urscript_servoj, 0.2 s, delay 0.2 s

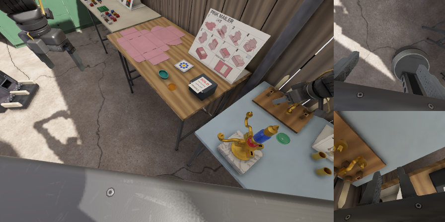R joints 102 67 -113 101 -55 -1 99, 549 -455 148, 35 16 -92, -42 91 0, 31. L joints -37 134 37 107 -70 29 139, 474 421 315, 0 0 -100, 0 -100 0, 110. Torso joints 711. Base. Camera 119 8 634, 54 7 -84, 12 -99 0
servoj([1.7829, 1.1673, -1.9743, 1.7582, -0.9646, -0.0154, 1.7272]) # right
rq_move(184) # right
servoj([-0.6376, 2.3340, 0.6387, 1.8744, -1.2293, 0.5130, 2.4338]) # left
rq_move(0) # left
set_torso([0.711])
set_base([0.000, 0.000, 0.0000])

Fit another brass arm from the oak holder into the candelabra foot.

servoj([1.6729, 0.9878, -1.9205, 1.4989, -1.0806, -0.2538, 2.5058]) # right
servoj([-0.6413, 2.3334, 0.6382, 1.8744, -1.2269, 0.5100, 2.4343]) # left
set_torso([0.713])
set_base([0.000, 0.000, 0.0002])
